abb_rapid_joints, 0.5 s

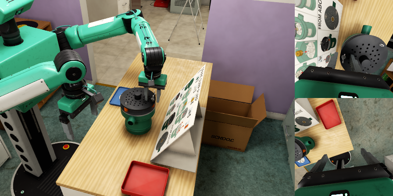R joints 120 40 -96 92 -67 102 -127, 585 -218 319, 1 0 -100, 0 -100 0, 110. L joints 108 28 -101 82 106 -90 -26, 660 138 191, 0 1 -100, -98 -20 0, 40. Torso joints 604. Base. Camera 1014 -631 873, -34 70 -63, 90 45 1
T_ROB_R: MoveAbsJ [119.8,40.3,-95.7,91.7,-67.0,102.4,-127.1], vmax, fine, tool0;
T_ROB_R: g_MoveTo 110.0;
T_ROB_L: MoveAbsJ [108.4,27.9,-100.8,82.4,105.7,-90.5,-25.6], vmax, fine, tool0;
T_ROB_L: g_MoveTo 39.7;
Set_torso [603.9];
Set_base [0.0,0.0,0.0];

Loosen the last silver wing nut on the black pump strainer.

T_ROB_L: MoveAbsJ [108.3,27.9,-100.9,82.2,105.7,-90.5,-25.2], vmax, fine, tool0;
T_ROB_L: g_MoveTo 0.0;
